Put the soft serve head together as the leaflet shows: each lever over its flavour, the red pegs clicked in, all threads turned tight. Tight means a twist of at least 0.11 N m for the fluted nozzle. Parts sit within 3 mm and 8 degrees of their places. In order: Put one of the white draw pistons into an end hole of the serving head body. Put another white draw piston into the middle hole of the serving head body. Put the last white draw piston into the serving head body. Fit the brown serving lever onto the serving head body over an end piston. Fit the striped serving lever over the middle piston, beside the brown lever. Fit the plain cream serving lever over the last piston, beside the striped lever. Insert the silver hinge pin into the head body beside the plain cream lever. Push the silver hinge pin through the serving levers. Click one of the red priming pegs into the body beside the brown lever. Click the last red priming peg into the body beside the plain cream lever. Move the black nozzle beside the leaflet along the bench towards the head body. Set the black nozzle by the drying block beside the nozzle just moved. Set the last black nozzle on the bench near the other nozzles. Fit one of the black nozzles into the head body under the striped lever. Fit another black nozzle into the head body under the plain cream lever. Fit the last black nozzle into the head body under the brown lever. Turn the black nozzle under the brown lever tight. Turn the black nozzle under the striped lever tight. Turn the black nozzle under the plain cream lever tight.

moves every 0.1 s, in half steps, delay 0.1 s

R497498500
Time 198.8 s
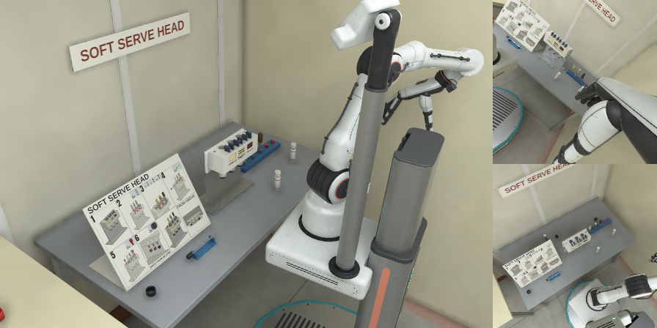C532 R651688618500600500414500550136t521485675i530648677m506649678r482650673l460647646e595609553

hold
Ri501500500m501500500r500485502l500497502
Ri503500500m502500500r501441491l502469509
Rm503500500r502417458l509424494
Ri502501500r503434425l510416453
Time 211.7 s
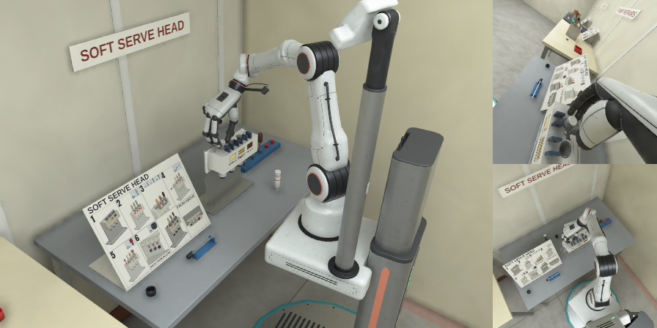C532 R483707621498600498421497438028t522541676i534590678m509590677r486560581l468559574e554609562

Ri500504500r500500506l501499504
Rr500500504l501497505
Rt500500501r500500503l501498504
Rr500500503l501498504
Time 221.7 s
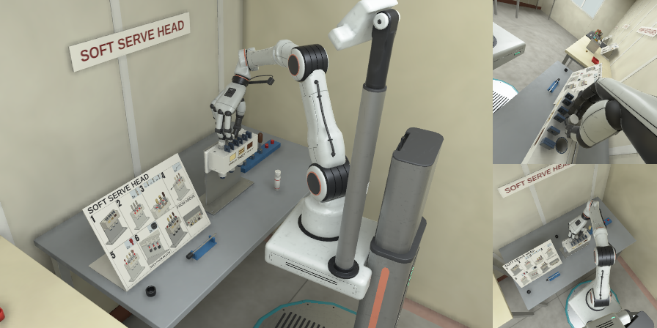C532 R492708633500600496441497419025t521544676i534591678m508590677r486560580l469559573e550615576

Ri500501500m501511502l500499505
Ri500498500m501511502r500500505l500501504
Rm502511503r500500503l501500502
Rr500500503l501500502
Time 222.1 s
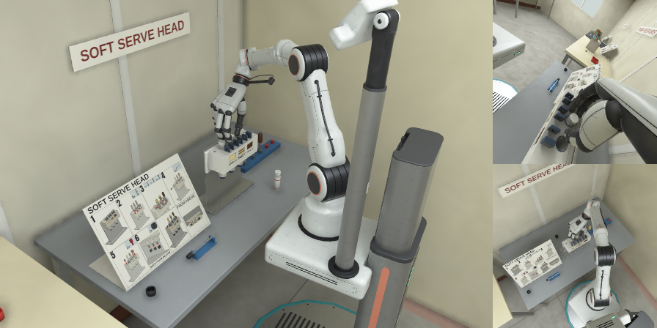C532 R492708633500600496440497420038t521537676i534597678m508595676r486558590l469557581e550615576

R499500492500498500500m502510503
Rr500499502l500499502
Rm501510503
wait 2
R499482492
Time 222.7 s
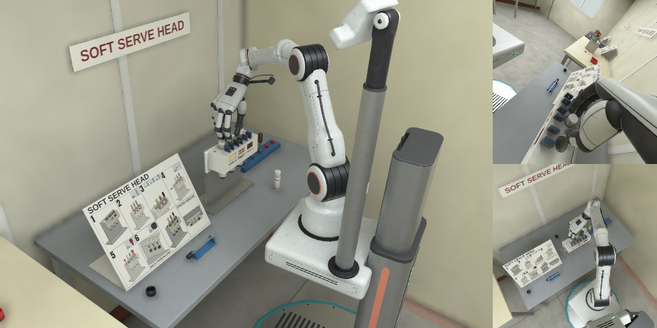C532 R492707633499600496440496420039t521537676i534596678m509598678r486557594l469555584e550615576

R499458492
R500438494m501502500
R501432499m499493498
R501442499m499491498
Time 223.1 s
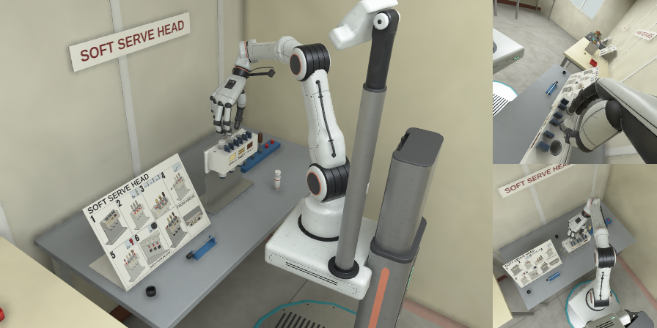C532 R492698632500600496441497419042t521537676i534596678m510605679r486557594l469555584e550614574

R501458499m499493499
R500476500
hold
hold
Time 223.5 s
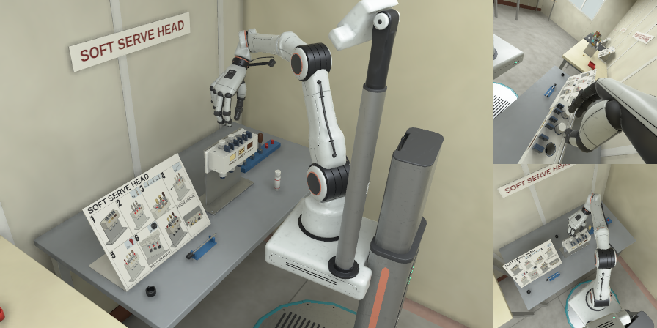C532 R492690633500600496441497419038t521537676i534596678m509597678r486557594l469555584e551613573

hold
hold
B496494500
B488484500
B479472500
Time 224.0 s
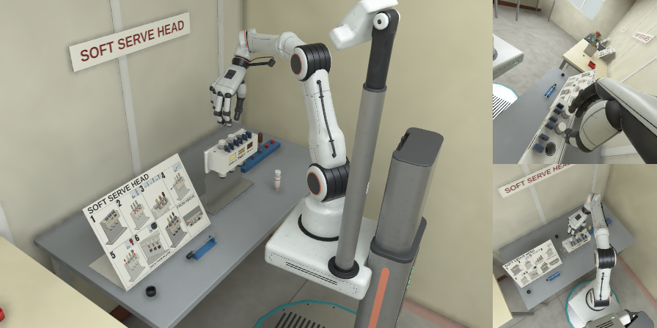C532 R492690633500600496441497419038t521537676i534596678m509597678r486557594l469555584e552613574

B473463500
B468457500
B465453500
B464451500
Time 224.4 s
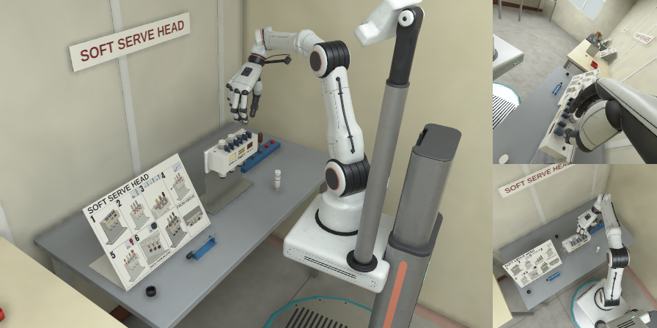C532 R509690640500600496441497419038t521537676i534596678m509597678r486557594l469555584e569613581

B465452500
B469457500
B474465500
B480474500
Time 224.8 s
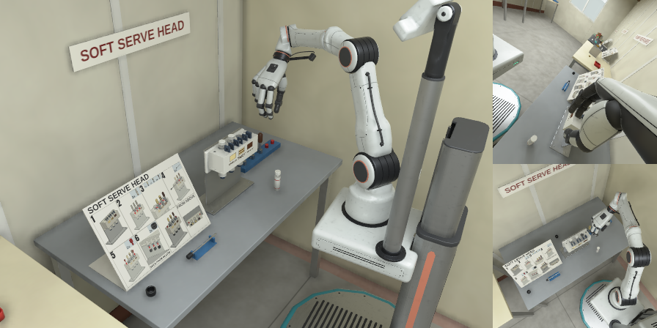C532 R533690650500600496441497419038t521537676i534596678m509597678r486557594l469555584e592613591

B489485500
hold
R496500496
hold
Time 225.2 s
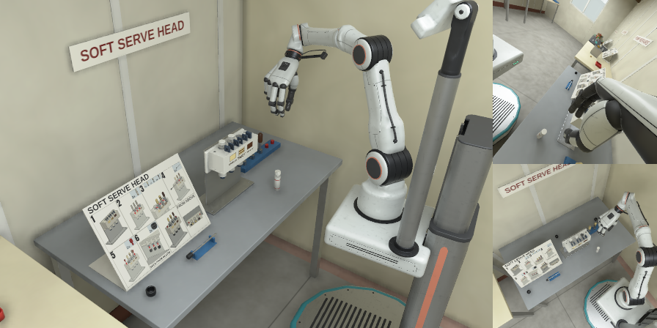C532 R542690654500600496441496419038t521537676i534596678m509597678r486557594l469555584e601613594

hold
hold
hold
hold
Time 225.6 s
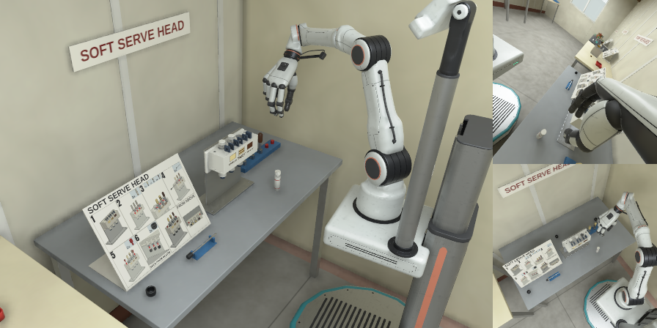C532 R541690654500600496441497419038t521537676i534596678m509597678r486557594l469555584e600613594

R501526496500506500500t500499501i500501500m500501500
R499554492500512500500
R499580489503518500500
R501590487504520501500
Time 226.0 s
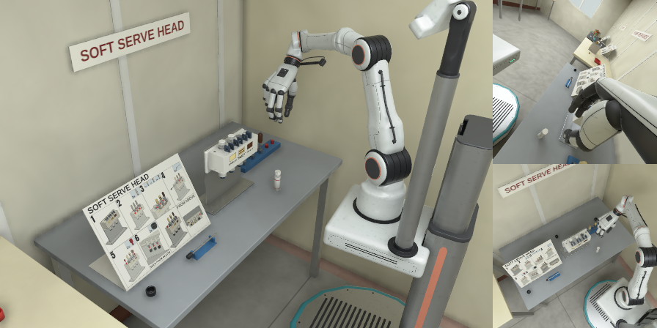C532 R541698653501600496436497423040t521536677i534597678m509597678r486557594l469555584e601613594

R500596484504522501500
R499596486504522501500
R499598486504522501500
R501598487503522503500
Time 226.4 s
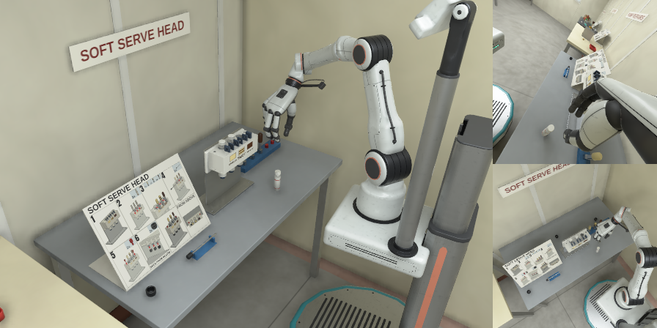C532 R540719650501600497425499434040t521536677i534597678m509597678r486557594l469555584e601613593

R501594487504522504500
R501590487506522502500
R501572490504516501500
R501550493504512501500
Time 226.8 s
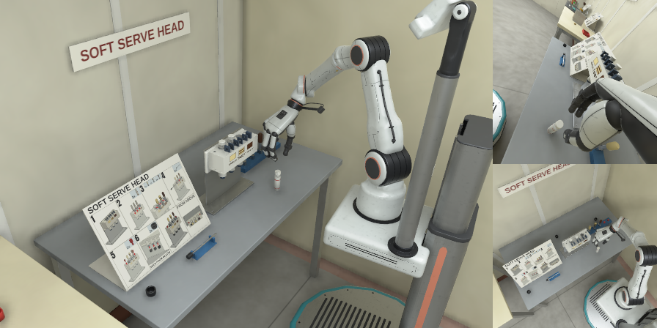C532 R540740648501600499415500447040t521536677i534597678m509597678r486557594l469555584e600614596

R501526496
R501506496
hold
hold
